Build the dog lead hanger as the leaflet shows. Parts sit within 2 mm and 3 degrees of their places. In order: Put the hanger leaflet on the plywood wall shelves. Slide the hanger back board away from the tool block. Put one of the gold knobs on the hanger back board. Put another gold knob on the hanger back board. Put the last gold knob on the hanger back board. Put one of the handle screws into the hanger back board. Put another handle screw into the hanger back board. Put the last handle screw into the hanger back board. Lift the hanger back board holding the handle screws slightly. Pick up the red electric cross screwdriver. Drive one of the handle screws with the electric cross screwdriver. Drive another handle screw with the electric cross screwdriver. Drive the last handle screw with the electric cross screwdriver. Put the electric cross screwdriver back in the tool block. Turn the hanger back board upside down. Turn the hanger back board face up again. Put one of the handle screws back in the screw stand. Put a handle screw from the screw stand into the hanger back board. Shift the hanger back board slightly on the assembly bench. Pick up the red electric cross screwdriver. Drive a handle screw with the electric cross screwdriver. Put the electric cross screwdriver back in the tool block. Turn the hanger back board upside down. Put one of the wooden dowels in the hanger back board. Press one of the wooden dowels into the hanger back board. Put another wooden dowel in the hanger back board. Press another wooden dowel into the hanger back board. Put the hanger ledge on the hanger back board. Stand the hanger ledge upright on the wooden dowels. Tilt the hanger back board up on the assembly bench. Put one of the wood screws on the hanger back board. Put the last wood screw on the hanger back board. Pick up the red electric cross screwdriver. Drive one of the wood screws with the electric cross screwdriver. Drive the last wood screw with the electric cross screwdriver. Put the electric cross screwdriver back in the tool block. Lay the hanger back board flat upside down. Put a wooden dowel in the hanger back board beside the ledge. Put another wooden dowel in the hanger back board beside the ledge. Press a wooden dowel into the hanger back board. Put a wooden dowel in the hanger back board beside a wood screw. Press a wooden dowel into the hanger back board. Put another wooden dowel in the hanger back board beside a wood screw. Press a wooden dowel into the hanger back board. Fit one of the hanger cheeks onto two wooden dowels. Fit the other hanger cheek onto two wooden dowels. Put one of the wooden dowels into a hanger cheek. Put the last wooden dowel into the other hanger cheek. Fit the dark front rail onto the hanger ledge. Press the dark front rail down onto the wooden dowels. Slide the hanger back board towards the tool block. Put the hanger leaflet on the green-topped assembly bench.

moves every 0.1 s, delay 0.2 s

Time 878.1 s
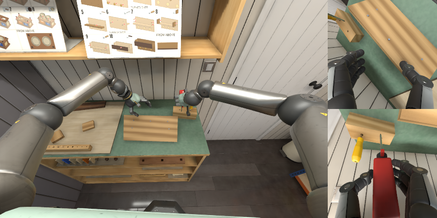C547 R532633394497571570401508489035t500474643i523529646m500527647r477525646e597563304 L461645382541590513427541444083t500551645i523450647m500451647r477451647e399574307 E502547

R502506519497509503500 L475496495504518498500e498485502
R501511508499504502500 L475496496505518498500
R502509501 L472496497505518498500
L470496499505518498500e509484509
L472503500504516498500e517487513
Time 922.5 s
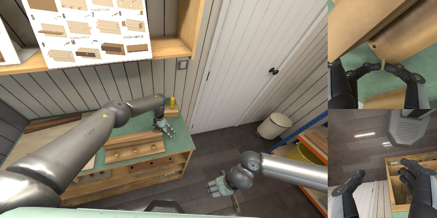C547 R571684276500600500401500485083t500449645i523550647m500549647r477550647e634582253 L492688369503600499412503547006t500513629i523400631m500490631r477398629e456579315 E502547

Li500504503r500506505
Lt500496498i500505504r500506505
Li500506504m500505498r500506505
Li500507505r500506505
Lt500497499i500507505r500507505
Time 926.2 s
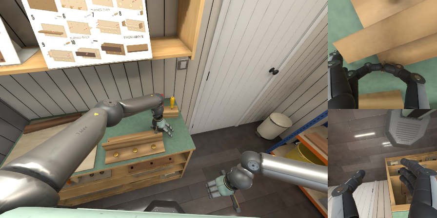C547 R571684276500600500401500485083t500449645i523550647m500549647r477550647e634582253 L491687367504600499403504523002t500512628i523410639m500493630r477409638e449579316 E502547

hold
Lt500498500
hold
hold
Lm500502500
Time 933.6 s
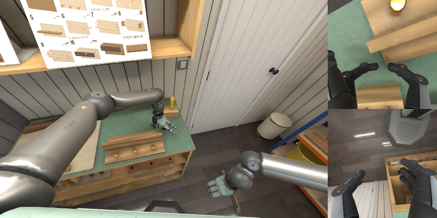C547 R571684276500600500401500485083t500449645i523550647m500549647r477550647e634582252 L492677364504600499402504521019t500521632i523397629m500484631r477397629e439571318 E502547

L455480477499509500500
L451492478499509500500
L448499478500510500500e452494484
L447502478500510500500e455493482
L447501478499510500500
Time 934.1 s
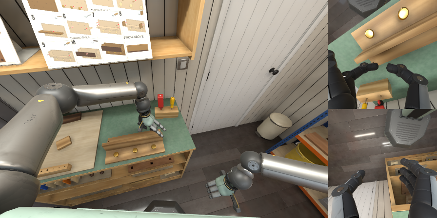C547 R571684276500600500401500485083t500449645i523550647m500549647r477550647e635582253 L474661353503600499406504535016t500518629i523397629m500484631r477397629e412562316 E502547

L448501478499510500500
L448501479500509500500
L447502479500509500500
L448501479500510500500
L447501478500510501500e467492468
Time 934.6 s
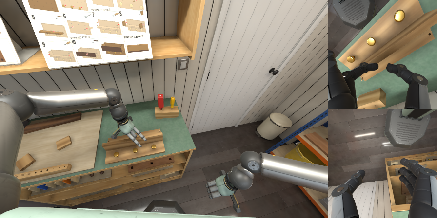C547 R571684276500600500401500485083t500449645i523550647m500549647r477550647e635582253 L446662342503600498415504552016t500518629i523397629m500484631r477397629e387559303 E502547

L448501478500510501500
L448501479500510500500
L447502479500509500500
L449502479500509500500
L449502480500509500500
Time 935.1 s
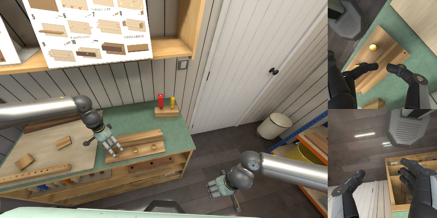C547 R571684276500600500401500485083t500449645i523550647m500549647r477550647e635582253 L418662331503600498426503567016t500518629i523397629m500484631r477397629e369556285 E502547

L448502480500509500500
L448503480500509501500
L448504481500509501500
L447504481500508500500
L447504481500508500500
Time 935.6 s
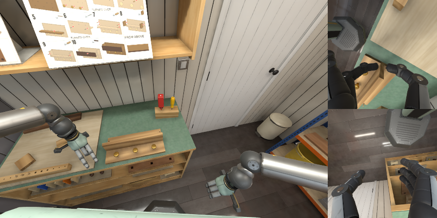C547 R571684276500600500401500485083t500449645i523550647m500549647r477550647e635582253 L387664320503600498439503579016t500518629i523397629m500484631r477397629e358555264 E502547

L448504482500509500500
L448504482500509501500
L449503482500508501500
L449503481500508500500
L449504481500508500500
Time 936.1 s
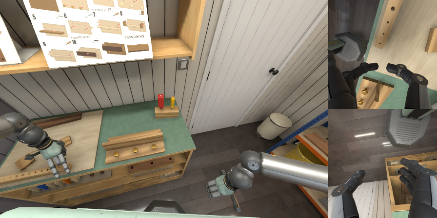C547 R571684276500600500401500485083t500449645i523550647m500549647r477550647e635582254 L361666311502600497451504587016t500518629i523397629m500484631r477397629e354555251 E502547

L450504482501508501500
L448504482501509501500
L449503482500509500500
L453503483500508500500
L460504486500507501500
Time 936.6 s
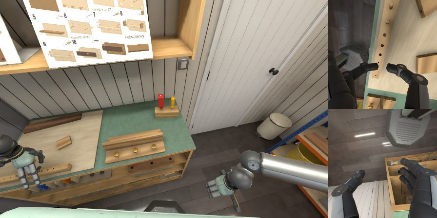C547 R571684276500600500401500485083t500449645i523550647m500549647r477550647e635582254 L330669301502600497467503594016t500518629i523397629m500484631r477397629e354556247 E502547

L470506489500505501500
L484509493
L494509496
hold
hold
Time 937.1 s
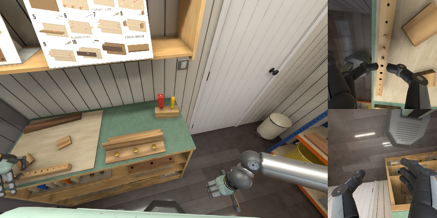C547 R572684276500600500401500485083t500449645i523550647m500549647r477550647e636582253 L311673295502600496477504597016t500518629i523397629m500484631r477397629e355559254 E502547

hold
hold
hold
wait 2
L501499499
hold
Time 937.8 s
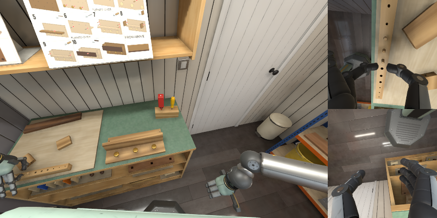C547 R571684276500600500401500485083t500449645i523550647m500549647r477550647e635582254 L310674294501600496477504597016t500518629i523397629m500484631r477397629e356560254 E502547

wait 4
L503499500
hold
L502498499
hold
hold
L502507499501501500500
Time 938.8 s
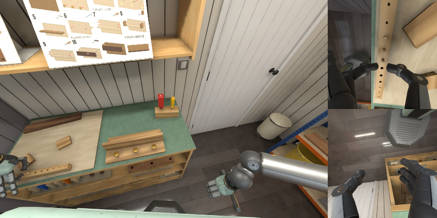C547 R571684276500600500401500485083t500449645i523550647m500549647r477550647e635582253 L310674295501600496477504597016t500518629i523397629m500484631r477397629e355560254 E502547

L503515498
L503516498
L502512498
L501506498
hold
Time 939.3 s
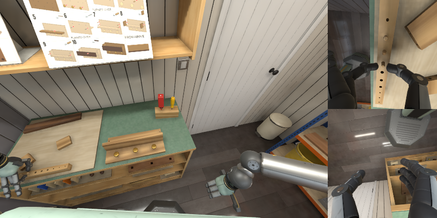C547 R571684276500600500401500485083t500449645i523550647m500549647r477550647e635582254 L311679295501600497478503597016t500518629i523397629m500484631r477397629e356562256 E502547

hold
L501498499
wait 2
Lt500497500m500504500
Lt500496500m500505500
Lt500496500m500505500
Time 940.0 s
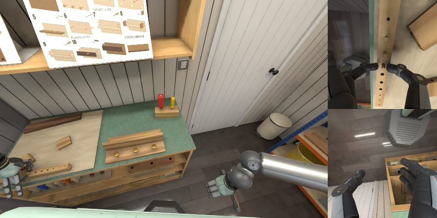C547 R571684276500600500401500485083t500449645i523550647m500549647r477550647e635582254 L311681294501600497478503597016t500518629i523397629m500484631r477397629e356563256 E502547

Lt500496500m500505500
Lt500496500m500505500
Lt500496500m500505500
Lt500500499m500502498r500501501
Lt500499498i500505504m500505496r500505504
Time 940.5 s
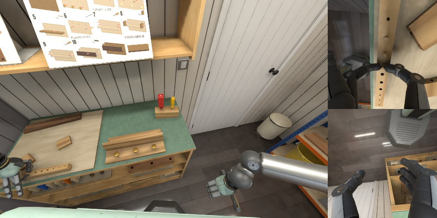C547 R571684276500600500401500485083t500449645i523550647m500549647r477550647e635582254 L311681294501600497478503597005t500513629i523397629m500491631r477397629e356563256 E502547

Li500506505r500506505
Lt500496498i500506505m500506497r500506505
L500495499i500506505m500505498r500506505
L501490499i500506505r500506505
L501483499i500507505r500507505
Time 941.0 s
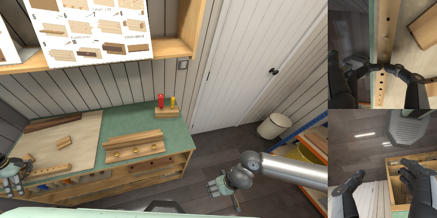C547 R571684276500600500401500485083t500449645i523550647m500549647r477550647e635582254 L311681294501600497478503597004t500513629i523402633m500492630r477402633e356563256 E502547

L501478499i500507504
L502478500i500504503m500505498
L505483502500502500500i500505503r500503502
L509488506500503500500r500503502
L513492510500505500500i500501500r500503502
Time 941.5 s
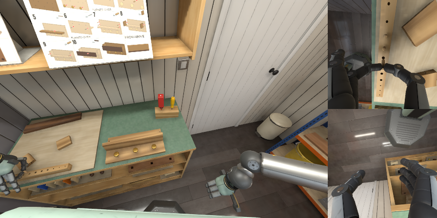C547 R571684276500600500401500485083t500449645i523550647m500549647r477550647e635582254 L311672295501600497478503598002t500512629i523411640m500493630r477411639e355559252 E502547

L520493515500507500500i500501500m500505497
L528493521500511500500i500502501
L535492527500513500500
L542491532500515500500e502495512
L543490534501516500500
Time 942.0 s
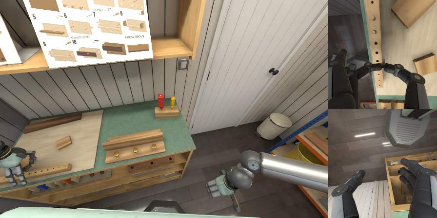C547 R572684276500600500401500485083t500449645i523550647m500549647r477550647e636582254 L322668303500600497492503600002t500512629i523415642m500493630r477414641e355557251 E502547

L544490535501517500500
L544491533500517500500
L544491534500517500500
L545490535500517500500
L544490533500516499500
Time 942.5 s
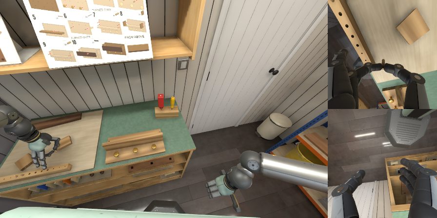C547 R571684276500600500401500485083t500449645i523550647m500549647r477550647e635582253 L345664322499600498523503597002t500512629i523417643m500493630r477414641e356556259 E502547

L545491533501517499500
L545492531501517500500e514496532
L548494529501518500500e516495534
L548496525500517500500
L552498521500518500500
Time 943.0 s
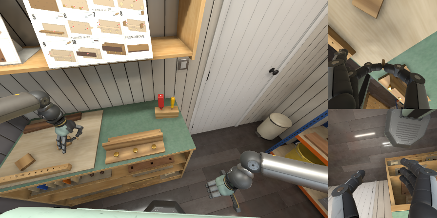C547 R571684276500600500401500485083t500449645i523550647m500549647r477550647e635582253 L366660338499600498550502587002t500512629i523417643m500493630r477414641e363555274 E502547

L552500518500518500500
L551502514501517500500
L553503511501518500500
L554505508500518500500
L553506506500518500500
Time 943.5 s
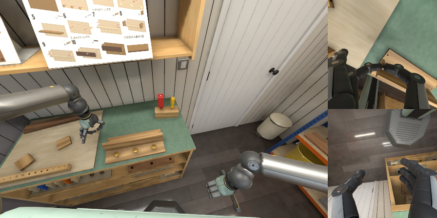C547 R571684276500600500401500485083t500449645i523550647m500549647r477550647e635582253 L393660350498600499575502566002t500512629i523417643m500493630r477414641e372554289 E502547

L555507506500518500500
L555508505500517500500e532501527
L555508504500517500500e534503526
L555507504501518500500e535505524
L554507504500517500500
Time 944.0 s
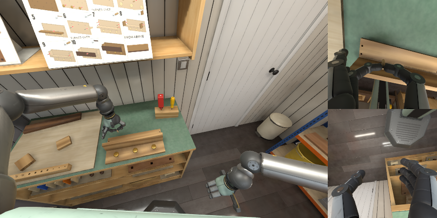C547 R571684276500600500401500485083t500449645i523550647m500549647r477550647e635582253 L425665354498600499594502534002t500512629i523417643m500493630r477414641e386556303 E502547

L554507504500517500500
L554508504500516500500
L554508505501516500500
L555508505500516500500
L555507504500516500500
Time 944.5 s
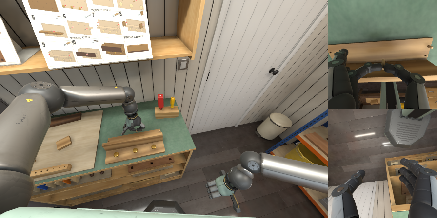C547 R571685276500600500401500485083t500449645i523550647m500549647r477550647e635582253 L452669357497600500600503506002t500512629i523417643m500493630r477414641e407559314 E502547

L554507504500516500500
L553508504501516500500
L546512500501513500500
L535518493500508500500
L521521490500503500500
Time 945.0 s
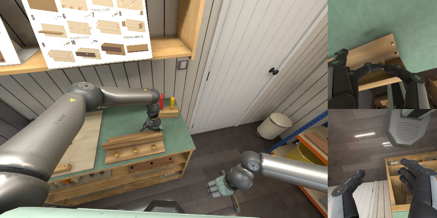C547 R571685276500600500401500485083t500449645i523550647m500549647r477550647e634582253 L482673360496600501597504476002t500512629i523417643m500493630r477414641e434564320 E502547

L507519493
L500513497
L498505499
Li500501500
Lt500498499i500498499m500503498r500498499
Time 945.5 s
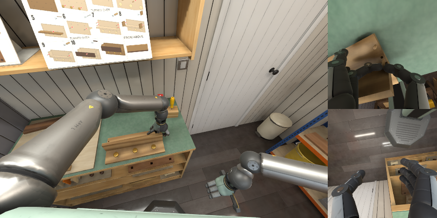C547 R571685276500600500401500485083t500449645i523550647m500549647r477550647e634582253 L492683357496600501595504469002t500512629i523417643m500493630r477414641e446570319 E502547

Li500495497r500497498
Li500494497r500496497
Li500495497r500495497
Lr500498498
hold
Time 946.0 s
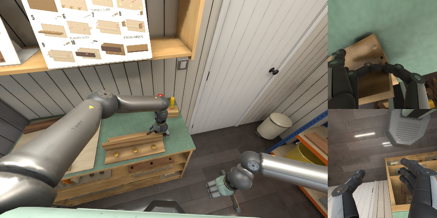C547 R571685276500600500401500485083t500449645i523550647m500549647r477550647e634582253 L492683357496600501595504469002t500512629i523412640m500493630r477411639e446571319 E502547

Li500499499r500499499
Li500499499r500500499
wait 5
L497500498
hold
hold
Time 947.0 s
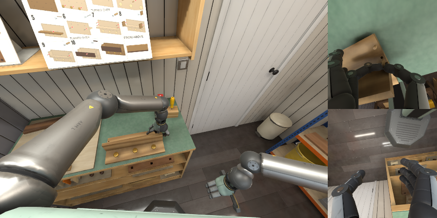C547 R571685276500600500401500485083t500449645i523550647m500549647r477550647e634582253 L492683357496600501595504469002t500512629i523410638m500493630r477410638e446571319 E502547

hold
L498500499497501500500
L497501500494501500500i500501501m500504498r500500501
L497501501492500500500
L498501502492500500500r500501501
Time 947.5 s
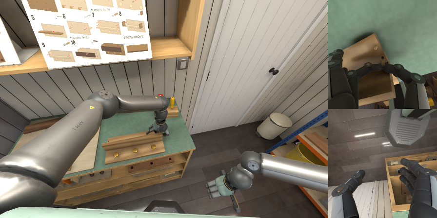C547 R571685276500600500401500485083t500449645i523550647m500549647r477550647e634582253 L492684357496600498595503468002t500512629i523410638m500493630r477410638e446571318 E502547

L498500502494500500500
L499499501496500500500i500499499
hold
hold
hold
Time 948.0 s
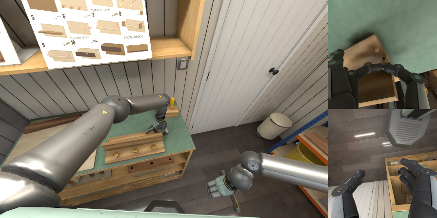C547 R571685276500600500401500485083t500449645i523550647m500549647r477550647e634582253 L491684358496599487595500468002t500512629i523410639m500493630r477410639e456574316 E502547

hold
hold
L499499498
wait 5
L500499500i500501501
L500499502i500502501r500501501
L500500500
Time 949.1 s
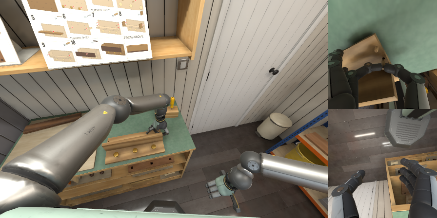C547 R571685276500600500401500485083t500449645i523550647m500549647r477550647e634582253 L491684359496599487595500468002t500512629i523409638m500493630r477410639e457574316 E502547

L499501498i500502501r500502501
L498501497t500497499i500501501r500502501
L498500497i500501501
L498500497i500502501m500505498r500501501
Lt500497498i500502501
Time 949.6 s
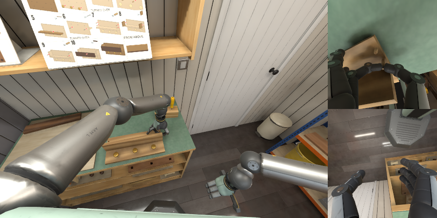C547 R571685276500600500401500485083t500449645i523550647m500549647r477550647e634582253 L491685359496599487595500468002t500512629i523412640m500493630r477412640e458575315 E502547

Li500502501m500505497r500502501
Lr500502501
Li500502501r500503501
Li500503502r500502501
Lr500502501
hold
